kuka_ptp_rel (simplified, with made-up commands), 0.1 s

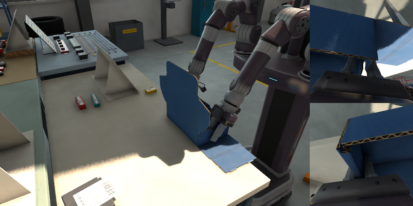R joints -9 19 66 66 -46 5 54, 523 -132 827, 42 0 -91, 0 100 0, 21. L joints -13 12 77 63 -117 7 128, 518 109 831, 52 -1 -85, 1 100 -1, 32. Torso joints 701. Base. Camera 1014 622 1404, -37 -77 -52, -89 45 -3

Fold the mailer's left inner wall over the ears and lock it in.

L: PTP_REL {A1 0.17, A2 3.85, A3 -10.31, A4 8.01, A5 3.16, A6 -0.67, A7 -3.11}
